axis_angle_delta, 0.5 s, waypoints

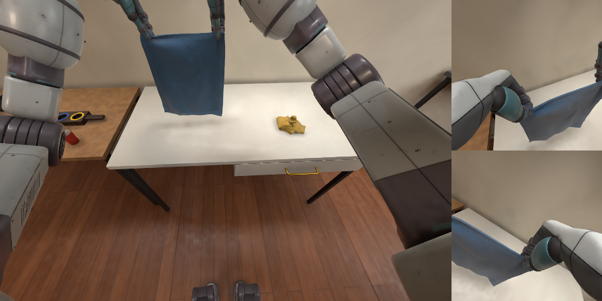R 879 -7 561, 0 0 -100, 100 1 0, 0, tips 21 52 154, 31 65 156, 5 62 153. L 877 247 562, 0 -34 -94, -100 0 0, 0, tips 22 -50 154, 31 -66 155, 8 -63 155. Base. Camera 192 -4 748, 60 -3 -80, -5 -100 0

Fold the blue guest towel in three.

right position: 0.0 0.0 0.0; rotation: -0.82 0.51 0.24 0.1; thumb: 0.5 3.9 -1.9; index: -0.3 -2.7 -1.3; middle: 0.2 -1.1 -0.6
left position: 0.0 0.0 0.0; thumb: 0.4 -3.9 -1.9; index: -0.2 2.6 -1.3; middle: -0.2 1.3 -0.7
base: 0.0 0.0 0.0
